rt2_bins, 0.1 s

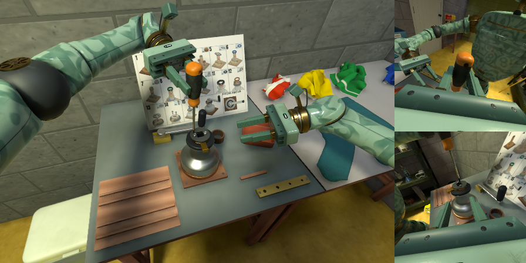R 540 -79 939, -11 96 -27, 99 11 0, 44. L 522 49 1083, -72 -65 -24, -67 74 -1, 33. Base. Head 6 46. Camera 179 8 1296, 70 7 -72, 10 -100 0

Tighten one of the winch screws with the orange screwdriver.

0 128 128 128 128 128 128 153 128 128 130 128 128 129 203 128 128 128 128 128
